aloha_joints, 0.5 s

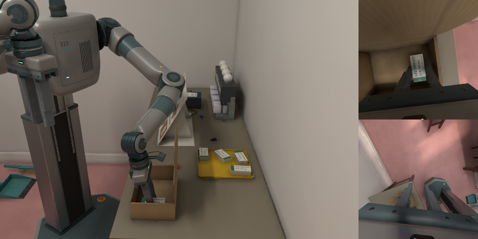R joints 107 71 -80 117 107 -110 -41, 465 -422 478, 0 0 -100, -100 0 0, 40. L joints 67 -4 -102 77 -121 81 -62, 563 -115 36, 18 11 -98, 50 -86 0, 41. Torso joints 766. Base. Camera 1137 -848 817, -48 77 -43, 85 53 0
[1.172, -0.069, -1.788, 1.335, -2.118, 1.406, -1.080, 0.32, 1.863, 1.242, -1.401, 2.036, 1.861, -1.919, -0.720, 0.31, 0.766, 0.000, 0.000, 0.000]

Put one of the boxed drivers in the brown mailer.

[1.157, -0.074, -1.798, 1.308, -2.128, 1.386, -1.089, 0.41, 1.863, 1.242, -1.401, 2.036, 1.861, -1.919, -0.720, 0.31, 0.766, 0.000, 0.000, 0.000]
